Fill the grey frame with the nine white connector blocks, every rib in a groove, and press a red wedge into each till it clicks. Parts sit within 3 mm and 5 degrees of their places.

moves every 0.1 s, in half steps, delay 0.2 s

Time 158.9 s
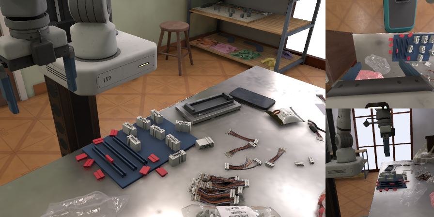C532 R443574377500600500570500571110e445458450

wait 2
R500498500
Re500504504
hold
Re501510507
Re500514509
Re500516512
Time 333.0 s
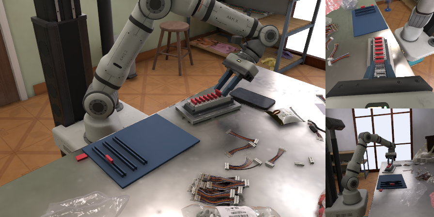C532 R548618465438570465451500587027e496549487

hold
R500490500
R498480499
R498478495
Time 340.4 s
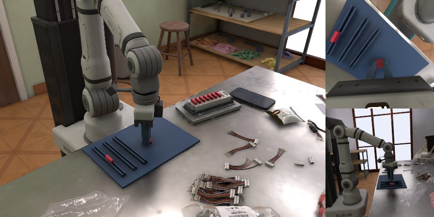C532 R490628415500600500507500600022e444536489

R500494500500498500509
R500486500500496500500
R500478500504484497500
R501474498511466497500
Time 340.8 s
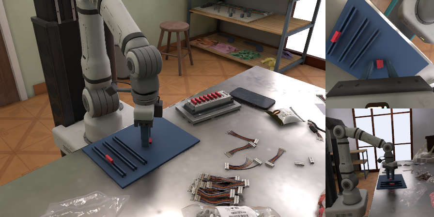C532 R490628415500600500506500600037e444536489

R501474498521446496500
R501480498531430494500
R500486500536422488500
R500490500540422481500
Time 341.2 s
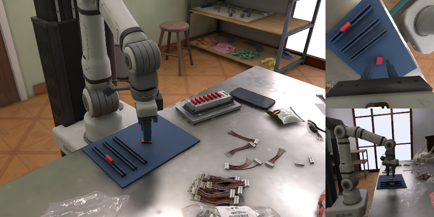C532 R490622414502599511476490596037e446536487

R500492500542424473500
R501496498544428467500
R500500500544432463500
R500504500543436455500
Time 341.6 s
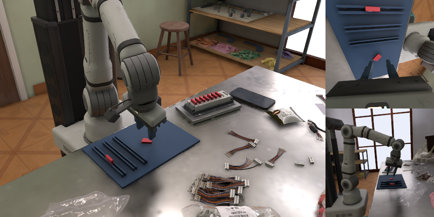C532 R490620414503591541425474562037e452537473

R500510500541444454500
R500514500539456460500
R500516500530472471500
R500520500518486485500
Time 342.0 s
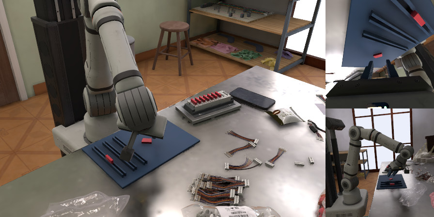C532 R490621414505573568402491516037e457541456

R499516502
hold
hold
hold
